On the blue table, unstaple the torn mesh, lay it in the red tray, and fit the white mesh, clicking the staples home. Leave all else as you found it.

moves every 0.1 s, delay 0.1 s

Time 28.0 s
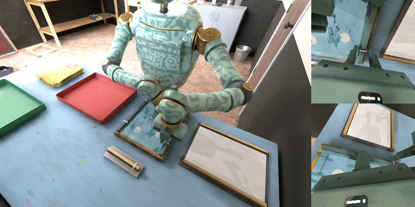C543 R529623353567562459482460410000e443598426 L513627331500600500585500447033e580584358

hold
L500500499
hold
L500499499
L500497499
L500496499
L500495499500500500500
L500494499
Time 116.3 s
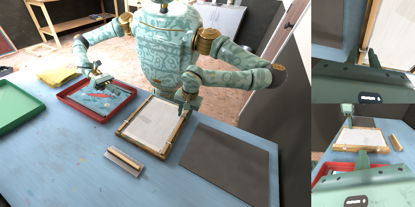C543 R459611387580534451459471413000e388588481 L536628368500600500414500551033e608570367

L500487500
R500499501500500500540 L501485500500500501540
R498494501500500500540 L505482497500500500540
R496486503500500500540 L511478494500500500540
R492477505500500500540 L520468489500500500539
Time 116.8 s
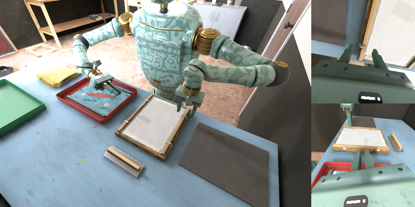C543 R458609387580534451459471413040e387586482 L537620367500600499414500551073e611566369

R491471506500500500540 L525461487
R493475505500500500540 L521467489
R495485503500500500530 L513479493
R498494501 L505491497
hold
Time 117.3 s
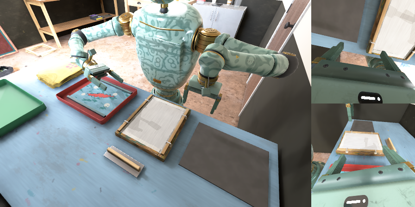C543 R455599390580534451459471413110e385581484 L547605362500600499414500551110e617562374

hold
R500500501
hold
hold
hold
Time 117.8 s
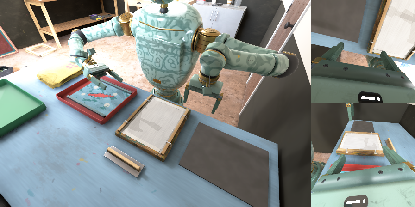C543 R454598390580534451459471413110e385581484 L547605362500600499414500551110e617561374

hold
hold
hold
hold
hold
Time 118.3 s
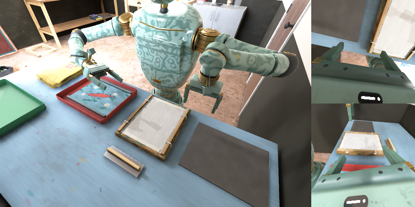C543 R454598390580534451459471413110e385581485 L547605362500600499414500551110e617561374

done
